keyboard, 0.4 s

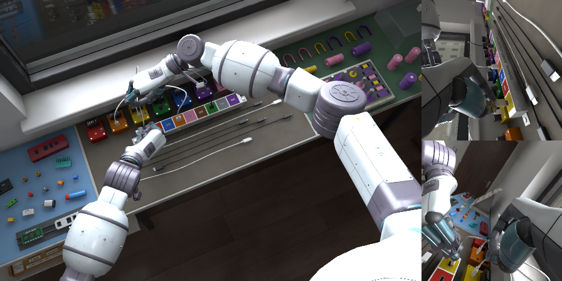R -235 1154 579, -44 88 -18, -81 -48 -34, 0, tips 24 50 134, 28 65 136, 9 56 79. L -221 1222 517, -36 61 70, -85 10 -52, 0, tips 18 -51 153, 24 -72 156, 9 -56 79. Base. Camera 1299, 0 93 37, 100 0 0

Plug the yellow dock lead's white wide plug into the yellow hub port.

L> d4 r26 w1
